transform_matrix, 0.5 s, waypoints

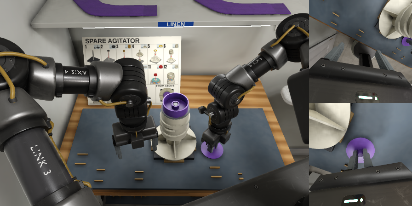R 435 -138 33, 0 0 -100, 42 -91 0, 16. L 420 150 194, 0 0 -100, -9 -100 0, 94. Base. Camera 27 221 814, 65 -22 -73, -34 -94 -2
right matrix: 0.907 0.421 -0.002 0.435 0.421 -0.907 -0.001 -0.138 -0.002 0.000 -1.000 0.033; gripper: 0.016
left matrix: 0.996 -0.094 0.001 0.420 -0.094 -0.996 0.002 0.150 0.001 -0.002 -1.000 0.194; gripper: 0.094
base: 0.000 0.000 0.000

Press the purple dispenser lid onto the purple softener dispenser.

right matrix: 0.907 0.421 -0.001 0.445 0.421 -0.907 0.000 -0.122 -0.001 -0.001 -1.000 0.227; gripper: 0.008
